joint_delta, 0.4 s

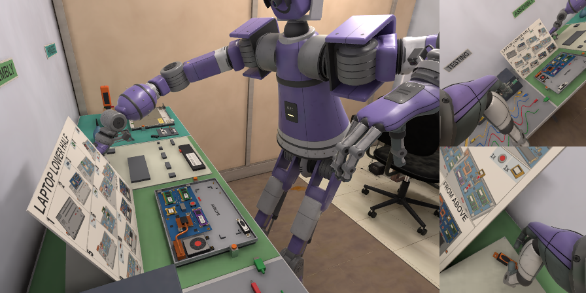R joints 85 47 -88 57 83 -30 2, 623 -349 27, 0 1 -100, 99 17 0, 18, tips 16 23 106, 17 70 107, 6 44 74, -10 40 66. L joints 86 116 -58 127 113 -55 -14, 324 381 317, 0 0 -100, -90 44 0, 96, tips 15 12 123, 21 -106 124, 4 -106 125, -13 -107 122. Torso joints 476. Base. Camera 750 538 528, -54 -72 -43, -80 60 -1

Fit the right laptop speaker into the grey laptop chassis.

R493495500493498507498495t501505500i500495500m500500500r500500499
